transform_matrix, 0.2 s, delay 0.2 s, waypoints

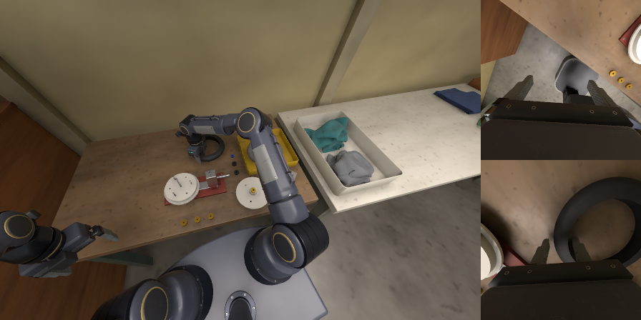R 602 -31 828, 0 0 -100, 80 -60 0, 46. L 252 338 991, 0 0 -100, 36 -93 0, 110. Base. Camera 41 -27 1508, 55 -23 -80, -38 -92 0
right matrix: 0.601 0.799 -0.001 0.602 0.799 -0.601 -0.004 -0.031 -0.003 0.002 -1.000 0.828; gripper: 0.046
left matrix: 0.935 0.356 0.005 0.252 0.356 -0.935 0.000 0.338 0.004 0.002 -1.000 0.991; gripper: 0.110
base: 0.000 0.000 0.000

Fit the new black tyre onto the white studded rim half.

right matrix: 0.605 0.796 0.006 0.603 0.796 -0.605 0.001 -0.031 0.004 0.004 -1.000 0.829; gripper: 0.006
left matrix: 0.935 0.356 0.004 0.252 0.356 -0.935 -0.001 0.337 0.004 0.002 -1.000 0.992
